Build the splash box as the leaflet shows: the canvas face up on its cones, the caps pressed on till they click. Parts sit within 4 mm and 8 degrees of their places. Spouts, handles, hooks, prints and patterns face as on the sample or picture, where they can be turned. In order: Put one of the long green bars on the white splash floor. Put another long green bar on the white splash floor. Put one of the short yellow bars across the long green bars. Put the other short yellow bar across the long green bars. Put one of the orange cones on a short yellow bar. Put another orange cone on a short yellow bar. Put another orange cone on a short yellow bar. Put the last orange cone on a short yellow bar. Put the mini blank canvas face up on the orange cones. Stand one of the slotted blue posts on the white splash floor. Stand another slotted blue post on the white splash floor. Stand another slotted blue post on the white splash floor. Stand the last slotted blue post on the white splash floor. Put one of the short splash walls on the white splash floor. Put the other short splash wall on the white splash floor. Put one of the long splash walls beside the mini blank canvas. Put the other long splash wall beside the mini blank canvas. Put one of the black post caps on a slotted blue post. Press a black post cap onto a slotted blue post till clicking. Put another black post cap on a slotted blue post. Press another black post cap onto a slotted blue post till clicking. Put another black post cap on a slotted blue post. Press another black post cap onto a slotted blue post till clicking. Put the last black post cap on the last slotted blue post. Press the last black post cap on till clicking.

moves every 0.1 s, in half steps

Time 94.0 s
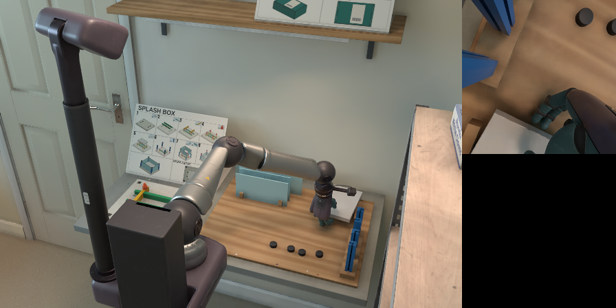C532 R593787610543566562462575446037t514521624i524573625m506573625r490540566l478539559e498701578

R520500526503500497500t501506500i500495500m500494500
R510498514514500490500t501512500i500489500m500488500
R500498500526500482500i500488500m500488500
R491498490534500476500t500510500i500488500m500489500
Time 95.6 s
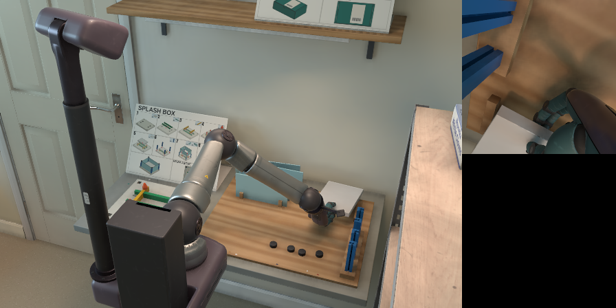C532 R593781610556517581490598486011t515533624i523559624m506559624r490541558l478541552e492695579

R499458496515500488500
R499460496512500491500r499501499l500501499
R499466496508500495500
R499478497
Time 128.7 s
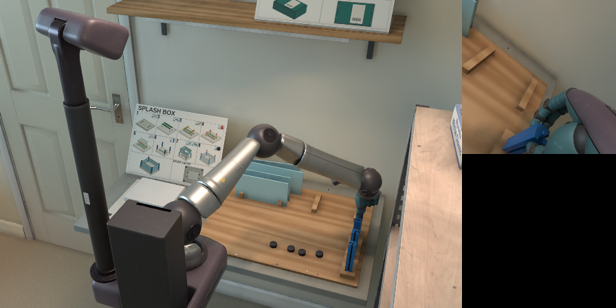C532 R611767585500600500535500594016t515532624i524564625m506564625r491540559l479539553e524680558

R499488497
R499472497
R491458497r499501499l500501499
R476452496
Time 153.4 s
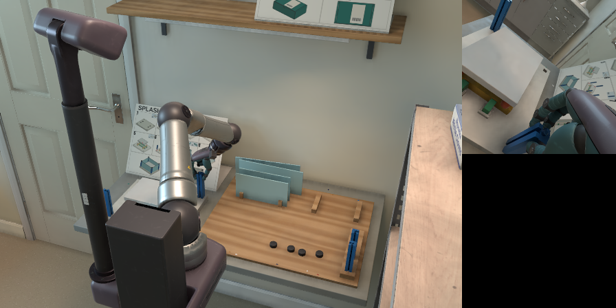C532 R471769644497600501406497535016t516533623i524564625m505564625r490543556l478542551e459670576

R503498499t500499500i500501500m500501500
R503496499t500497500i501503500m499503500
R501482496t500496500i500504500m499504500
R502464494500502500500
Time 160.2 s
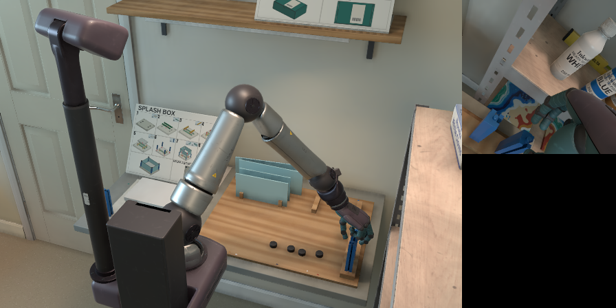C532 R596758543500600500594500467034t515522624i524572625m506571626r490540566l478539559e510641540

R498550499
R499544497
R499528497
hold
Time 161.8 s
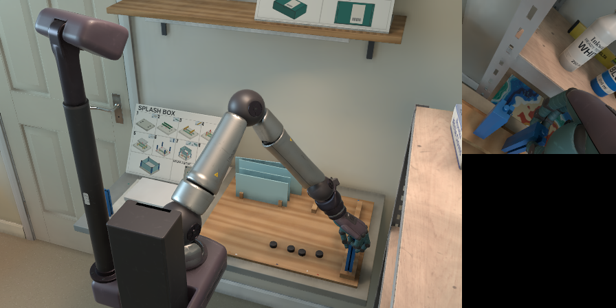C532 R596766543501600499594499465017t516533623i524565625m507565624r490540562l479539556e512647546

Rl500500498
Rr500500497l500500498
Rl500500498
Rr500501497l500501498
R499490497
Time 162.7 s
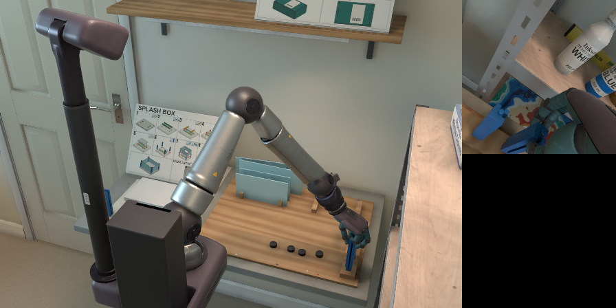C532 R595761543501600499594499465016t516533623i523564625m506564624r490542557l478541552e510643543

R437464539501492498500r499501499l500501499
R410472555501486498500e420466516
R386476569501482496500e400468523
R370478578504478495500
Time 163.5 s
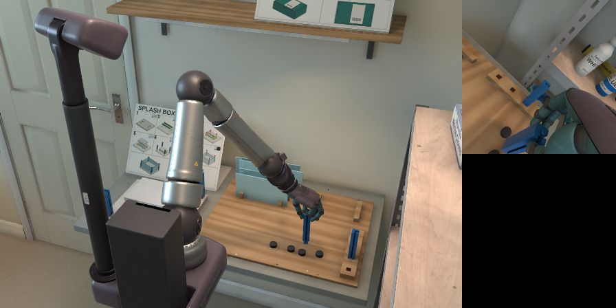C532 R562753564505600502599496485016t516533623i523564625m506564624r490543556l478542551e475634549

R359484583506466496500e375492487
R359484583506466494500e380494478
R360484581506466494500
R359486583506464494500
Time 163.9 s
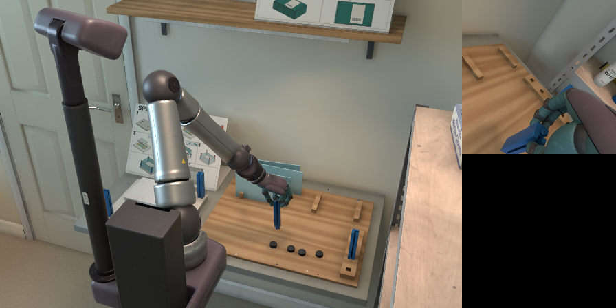C532 R535750580508599507599492506016t516533623i523564625m506564624r490543556l478542551e454633546

R362486582508464496500m499489496
R362486582508462496500
R362484582508462496500
R362484582508462496500
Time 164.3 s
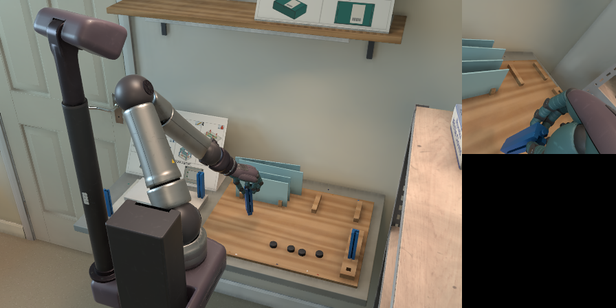C532 R512748595509599513596488527016t516533623i523564625m505564625r490543556l478542551e438634540

R362484582510462497500e438508460
R364484583510460497500e445508465
R364484583510460497500e451510470
R364484583511460500500e456512475
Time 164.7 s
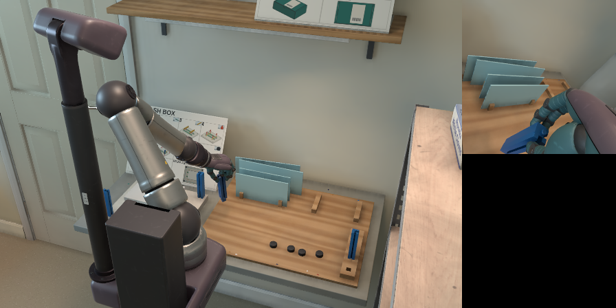C532 R489745610507598519587484547016t516533623i523564625m505564625r490543556l478542551e428635534

R363484580511462500500e460514481
R363484580511462500500e464516487
R364484583509464499500e469518493
R364484583509464499500e475520499
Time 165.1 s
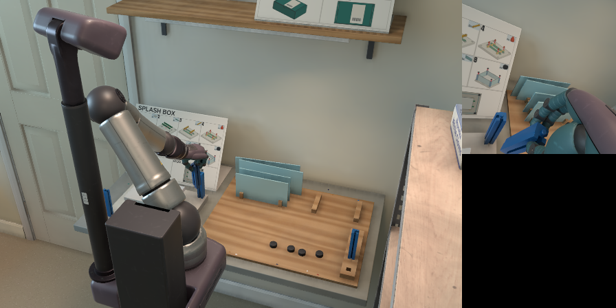C532 R465743624503597526574480564016t516533623i523564625m505564625r490543556l478542551e422638531

R364482583510464502500e479520505
R364484583510466502500
R364486583509466503500
R364494583508468503500
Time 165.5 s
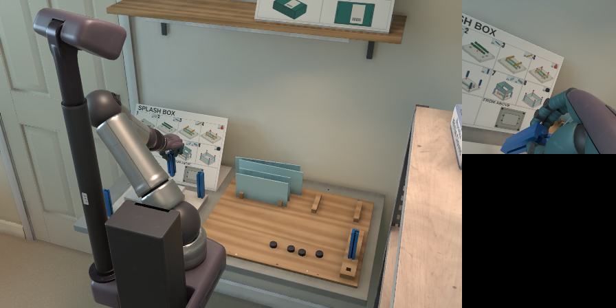C532 R442741639497595531560477577016t516533623i523564625m505564625r490543556l478542551e420641533

R366504583508470503500
R371522579508472503500
R380544573508474503500
R400568559508476503500
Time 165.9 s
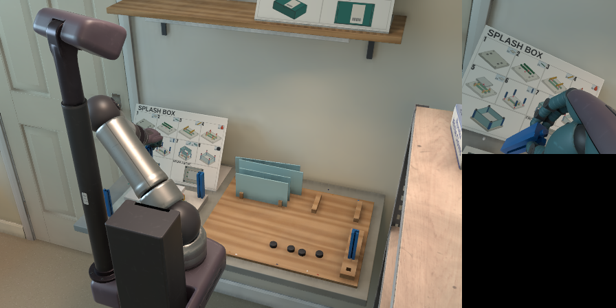C532 R420744653491594533547475585016t516533623i523564625m505564625r490543556l478542551e416649541

R427586544506480502500
R454588526506484502500
R476578513
R490554505502494501500
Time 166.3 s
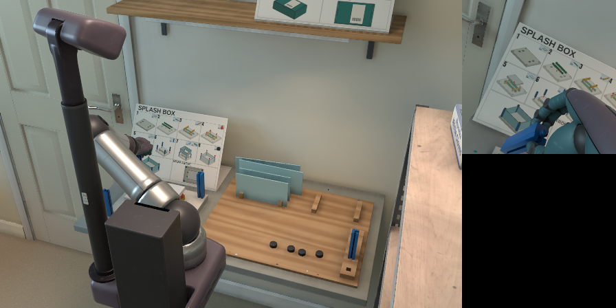C532 R409758659487593534538473588016t516533623i523564625m505564625r490543556l478542551e405666544

R498528499t501524491m500489496
hold
hold
hold
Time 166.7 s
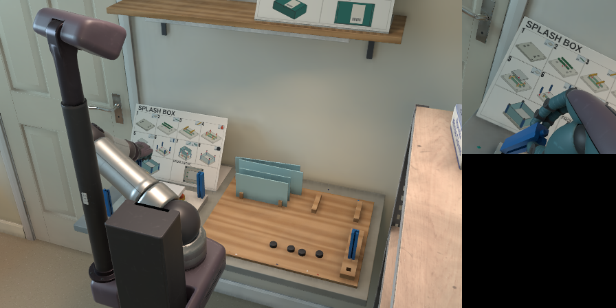C532 R409762660486593534537473589016t515533623i523564625m506565625r490543556l478542551e403671544

hold
hold
hold
R503498497
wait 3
R504506495501502498500
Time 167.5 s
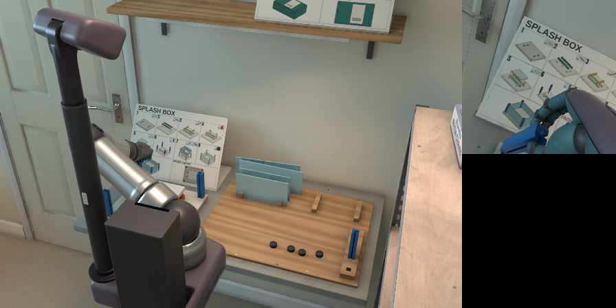C532 R409762659486593534537473589016t515533623i523564625m506565625r490543556l478542551e403671544

R505514493501506498500
R503518492
R502514494
R505508493
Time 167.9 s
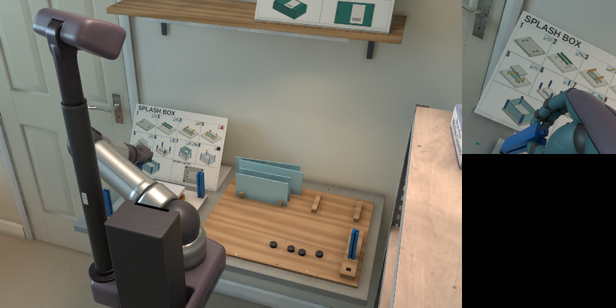C532 R409764659488593535539473588016t515533623i523564625m506565625r490543556l478542551e402673544

R505504491501500498500
R506500489
R507500488
R503500491498500499500
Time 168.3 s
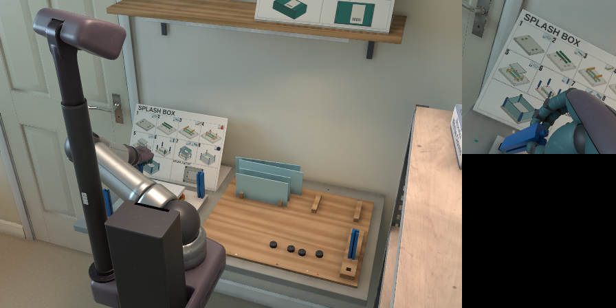C532 R410765658489593535539472588016t515533623i523564625m506565625r490543556l478542551e400674543

R501500498494500498500
R497500509487500495500e582438562
R491496520480500491500
R485492531472500488500
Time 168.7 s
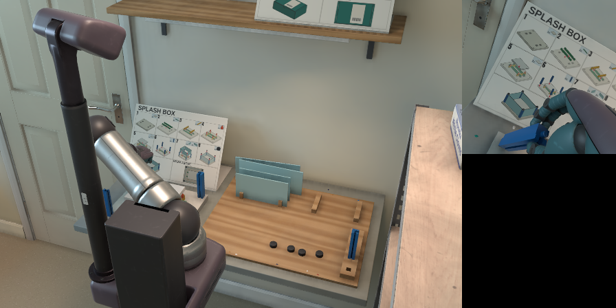C532 R410766659492596528539477589016t515533623i523564625m506565625r490543556l478542551e410667550

R483484536469500487500t503524490
R482488538467500486500
R484492539467500486500
R486498533472498490500
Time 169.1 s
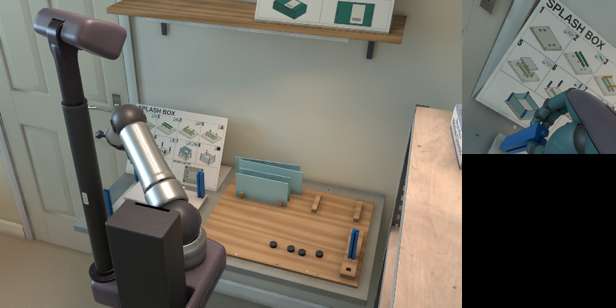C532 R406764666501600510538491592016t515533623i523564625m506565625r490543556l478542551e428666564

R491500524477498492500
R495502513
hold
hold
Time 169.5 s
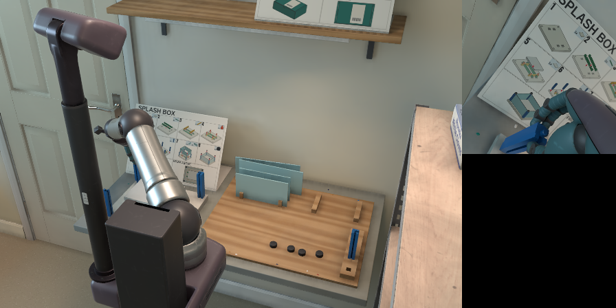C532 R406764668503600502537497593016t515533623i523564625m506565625r490543556l478542551e432672569

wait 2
R501508496498500499500t505534483i497481493m500483492
R501514498t506537480i497479492m500481491
R501520496t506538480i497478492m499479491
R502526494
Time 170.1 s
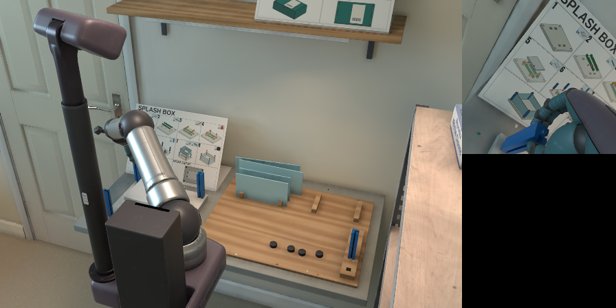C532 R405765668503600501537498593015t516534623i523564625m508564625r490543556l478542551e432674570

R502530494t505538479
R502534494m499480491
R503540492
R503538492
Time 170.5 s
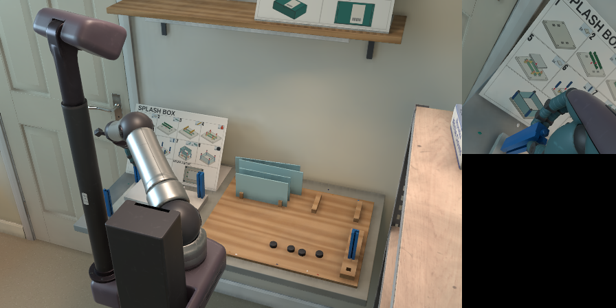C532 R405768668503600502537497593015t515534623i522564625m507564625r490543556l478542551e432676570

R503532492
R503530491
hold
hold
R502514494t504530487i499483494m498484493
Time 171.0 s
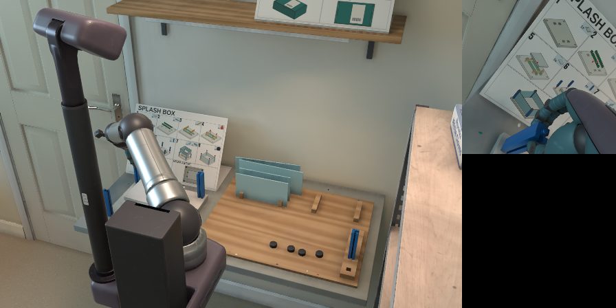C532 R405769668503600502537497593015t515534623i522564625m507564625r490543556l478542551e431676570

R501500496t501511497i500494499m499494498
R501498496t500499500i500501500m500501500
R501496496t500497500i499503500m501503500
R501482496t500496500i499505500m501505500
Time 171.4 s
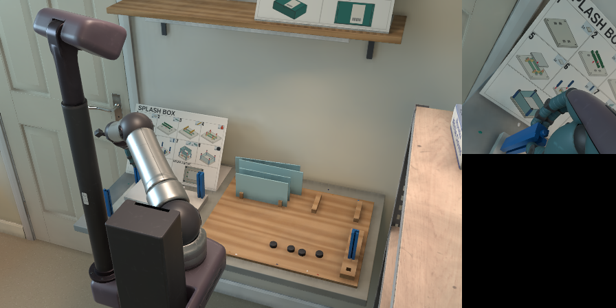C532 R405768668504600501537498593020t515531623i522566625m507566625r490543556l478542551e432676570

R504464495t500493500i500506500m500505500r500500503l501498504
R512450491500506500500t500493501i502504500m500503500r500499504l500499503
R525450484500514500500t500494501m499502500r500498507l501498506
R551454470500528500500r500499504l500499503
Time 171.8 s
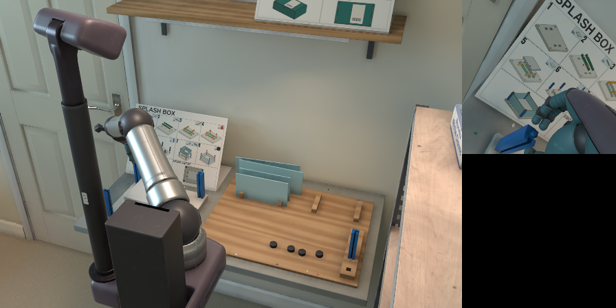C532 R407762668504600501539498592032t515524624i523571625m507570625r490541560l478540555e433671569

R578460454502540501500r500501504l500500503
R609468435500548500500r500500502l500500502e520428469
R628474423499552502500r500500502e527424467
R643482418499552502500e531428467
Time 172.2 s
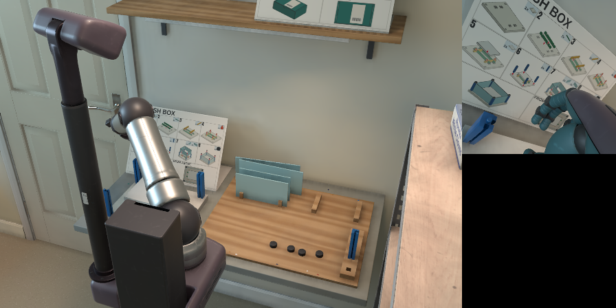C532 R422756659503600500561498579034t515523624i524571625m506571625r490541564l478540558e435659564

R648488415500550500500r500500501l501500501e531436467
R648492413500548500500r500499501
R648492413500544500500
R646494415500542500500r500499501
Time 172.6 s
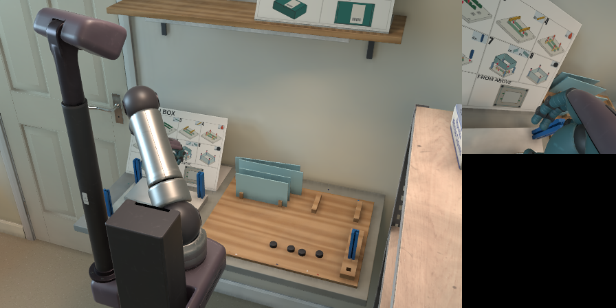C532 R444755646502600500579498562034t515522624i524571625m506571625r490541565l479540559e441648558

R648494415500540500500
R648496415500540500500
R648496413500538500500
R646496413500536500500e547468483
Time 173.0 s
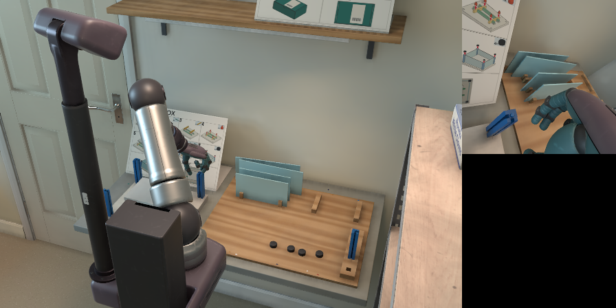C532 R472754631502600500592498539034t515522624i524571625m506571625r490540566l479540559e446641553

R646494415500534500500
R646494415500534500500
R646494415500532500500
R646494415500530500500
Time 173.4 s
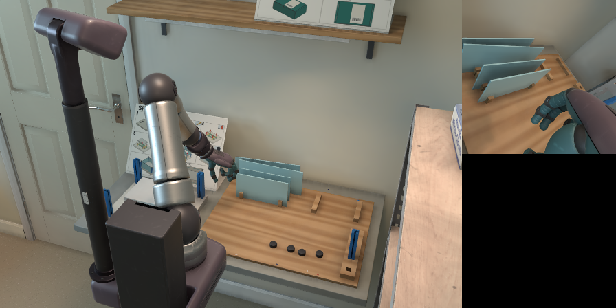C532 R493754619502600500597499522034t515522624i524571625m506571625r490540566l479540559e454637551

R646496413500530500500
R646496413500528500500
R646496415500526500500
R646494415500526500500e565494496
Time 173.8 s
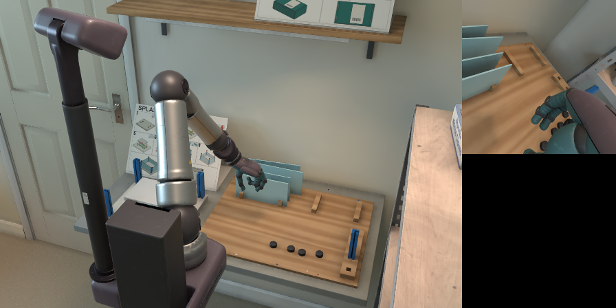C532 R520753603501600500600499504034t515522624i524571625m506571625r490540566l479540559e463634549

R646494415500524500500
R646494413500524500500
R646496415502522501500
R646496415500522500500
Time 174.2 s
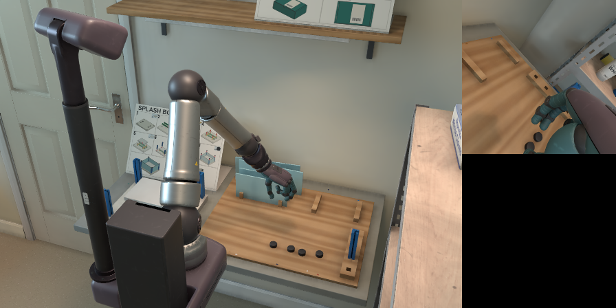C532 R545752589500600500599500490034t515522624i524571625m506571625r490540566l479540559e474634549

R646496415501520498500
R646496415501518498500
R646496413501518498500
R646496413500516500500e599518479
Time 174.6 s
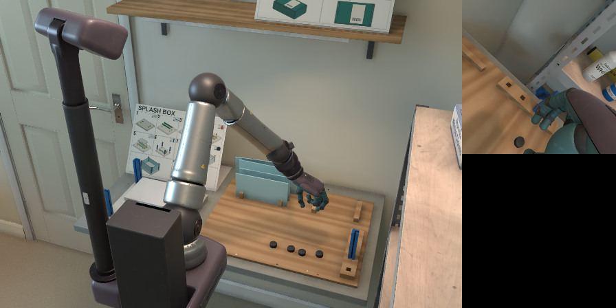C532 R566752577501600500598499480034t515522624i524571625m506571625r490540566l479540559e488636548

R643498416500516500500e603520474
R633502421500514500500
R617504430503512499500
R590510445
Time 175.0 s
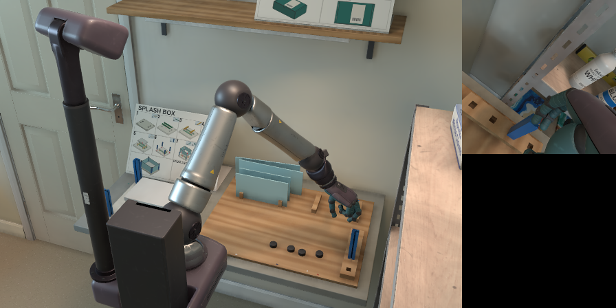C532 R592752562500600500596500470034t515522624i524571625m506571625r490540566l479540559e505640544

R563512461501504498500
R536510477
hold
hold
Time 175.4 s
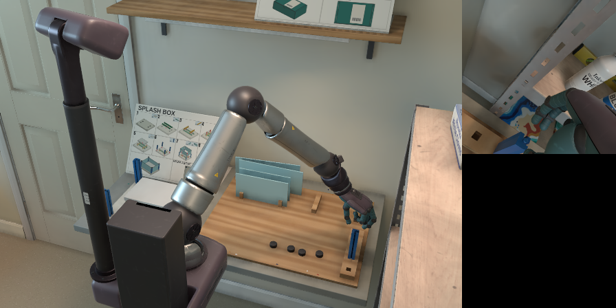C532 R601754557500600500595499469034t515522624i524571625m506571625r490540566l479540559e511643542

hold
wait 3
R496498499
hold
hold
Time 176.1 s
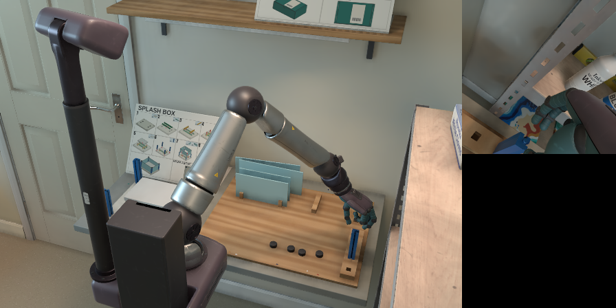C532 R601754557501600500595499469034t515522624i524571625m506571625r490540566l479540559e511643543

hold
R498512499
R496528499502502501500
R496544499501504503500
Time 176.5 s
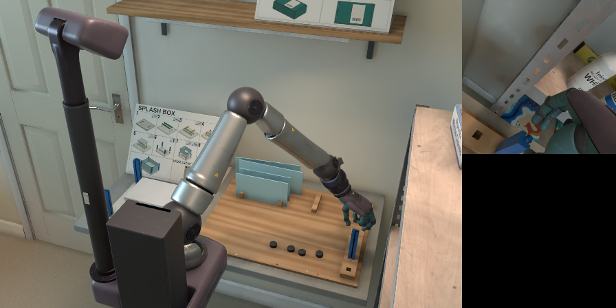C532 R601756557501600500595499469034t515522624i524571625m506571625r490540566l479540559e511644543

R498552499499506502500
R498552499
R498544499500502500500
R498528499
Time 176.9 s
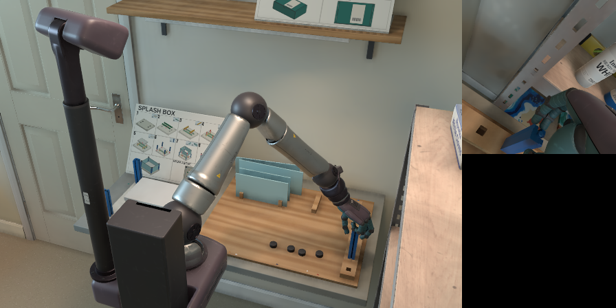C532 R600765557500600500594500466034t515522624i524571625m506571625r490540566l479540559e513650548

hold
hold
Rt500506500i500495500m500494500
Rt500512500i500489500m500488500
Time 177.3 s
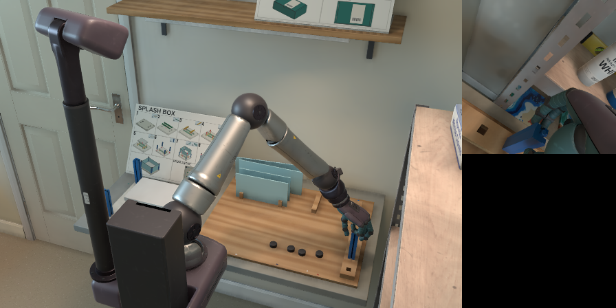C532 R600766557500600500594500466028t515525624i524569625m506568625r490540566l479540559e514651549

R499500497t500506500i500494500m500495500
Rt500508498i500496499m500497499r500500499
Rt502517494i499494497m500493496r500500497l500500498
Rt503527490i498488496m499488494
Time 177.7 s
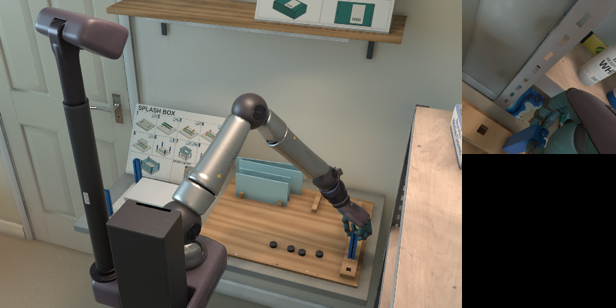C532 R601766557500600500594500466018t515531624i524564625m506564625r490540565l479540559e514651549

Rm499487494r500500497l501500497
Rt502525490i498487496r500500497
Rm500487495l501501498
Rr500500497l500500498
Rl500500498
R498498499r500501497l500500498
hold
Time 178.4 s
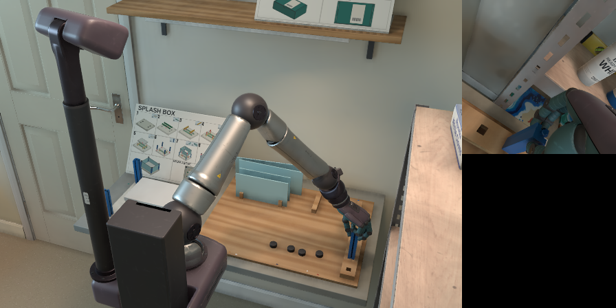C532 R601767557500600500594500466017t515533624i523564625m506564625r490540559l479540554e514651549

R498488499r500501498l500501498
R498472499
R491458501
R480454503r500501499l500501499
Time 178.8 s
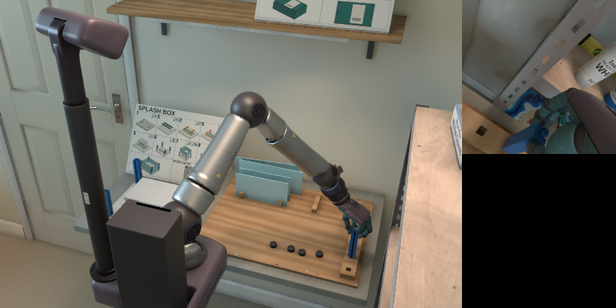C532 R600764557500600500594500466017t515533624i523564625m506564625r490541557l478541552e513649547

R454460511502490501500
R425472520503474503500e452452480
R399482527503458503500r500501499e442448479
R383490530505448504500e438448478
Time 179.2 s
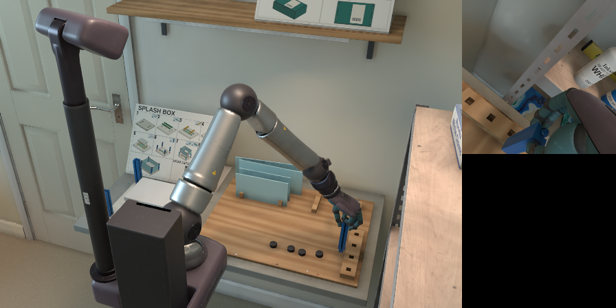C532 R592758559499600501597501474017t515533624i523564625m506564625r490542557l478542551e505641545

R378494532505440504500e438452478
R378498530506436506500
R385500531506436506500
R390500528505436508500
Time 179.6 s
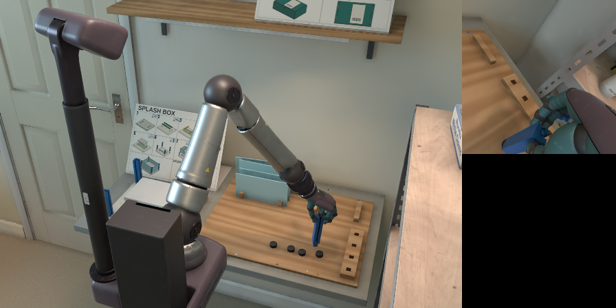C532 R570757566495600503599504513017t515533624i523564625m506564625r490542556l478542551e496634541

R394500528504436508500
R399500527504436508500
R403500527504436508500e507476451
R406500525504436508500e517480449
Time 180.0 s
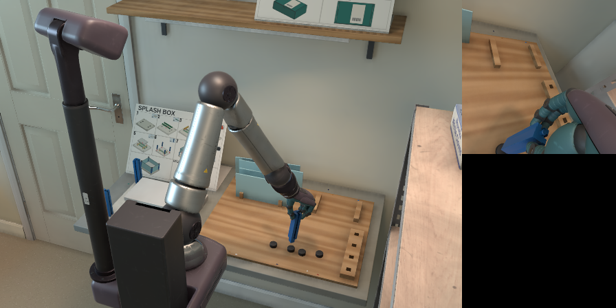C532 R553757571490600502587507548017t515533624i523564625m506564625r490542556l478542551e494629534

R408502526501434509500e524484447
R408502524501434509500e528490451
R410502525501436509500e525494460
R410500525501436509500
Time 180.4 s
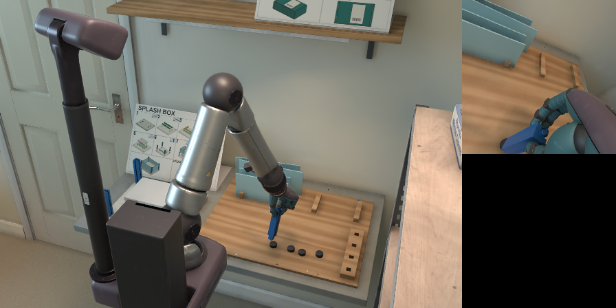C532 R537758575486599498563511577017t515533624i523564625m506564625r490542556l478542551e497627526

R410500525499436508500
R410500525497436508500
R411502523497436508500
R410502525497436508500
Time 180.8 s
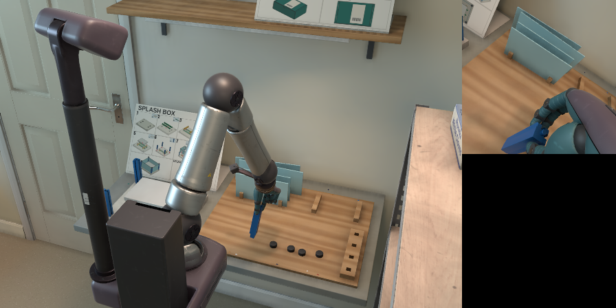C532 R522758580484598491529514595017t515533624i523564625m506564625r490542556l478542551e497627526

R410500525495436507500
R408500524495436507500
R408500524495436507500
R408500524494436506500
